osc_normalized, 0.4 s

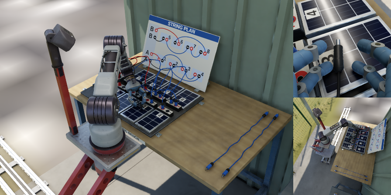R 651 241 59, -29 -75 -60, -93 36 0, 43, tips 18 -29 147, 18 30 147, -18 23 146, -18 -23 146. Camera -415 -1007 1267, 55 60 -58, 71 -70 -6

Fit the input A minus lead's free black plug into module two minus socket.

[-0.003, -0.007, -0.013, 0.000, 0.000, 0.000, 0.32, 0.000, 0.000, 0.000, 0.000, 0.000, 0.000, 0.000, 0.000, 0.000, 0.000, 0.000, 0.000]
